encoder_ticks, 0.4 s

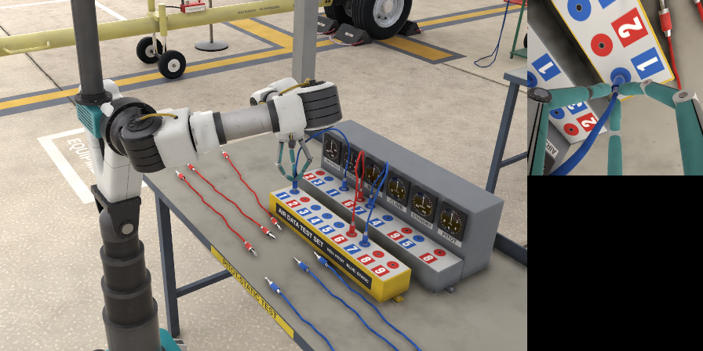R joints 107 32 -114 117 84 -69 -34, 560 -63 128, 17 0 -99, -48 87 -8, 11, tips 0 -12 199, 10 6 200, -10 6 200. Torso joints 375. Base. Camera -408 -1311 1020, 49 72 -49, 83 -56 1
3268,2411,746,3382,3008,1262,1663,11,0,-12,199,10,6,200,-10,6,200,375,0,0,2048

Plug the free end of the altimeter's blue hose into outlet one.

3263,2410,743,3380,3002,1265,1664,0,0,2,195,-7,-4,193,7,-4,193,375,0,0,2048
